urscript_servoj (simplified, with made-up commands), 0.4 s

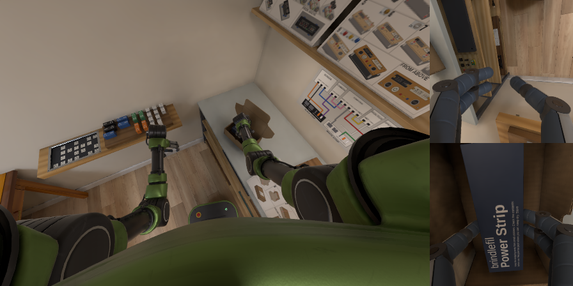R joints 4 24 51 -39 -56 -108, 621 -321 70, 0 0 -100, -51 86 0, 52, tips 0 -35 145, 12 34 146, -12 34 146. L joints -5 6 97 -19 -101 -86, 516 170 188, 8 -37 -93, -2 93 -37, 23, tips 0 21 146, 12 -19 147, -12 -20 147. Torso joints 789. Base. Camera 98 -12 995, 46 -8 -89, -18 -98 0
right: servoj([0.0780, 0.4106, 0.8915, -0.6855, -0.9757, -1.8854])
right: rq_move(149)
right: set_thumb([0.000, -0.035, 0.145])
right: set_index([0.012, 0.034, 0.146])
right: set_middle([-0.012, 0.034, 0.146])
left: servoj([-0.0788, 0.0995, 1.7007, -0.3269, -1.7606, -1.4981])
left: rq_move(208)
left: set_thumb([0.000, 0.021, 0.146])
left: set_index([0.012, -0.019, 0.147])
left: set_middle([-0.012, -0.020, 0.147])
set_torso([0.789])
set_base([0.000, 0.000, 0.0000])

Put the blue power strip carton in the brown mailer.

right: servoj([0.0779, 0.4613, 0.7192, -0.7473, -0.8805, -1.7823])
right: rq_move(177)
right: set_thumb([0.000, -0.034, 0.145])
right: set_index([0.012, 0.033, 0.146])
right: set_middle([-0.012, 0.033, 0.146])
left: rq_move(207)
left: set_index([0.012, -0.020, 0.147])
set_base([0.000, 0.000, 0.0003])
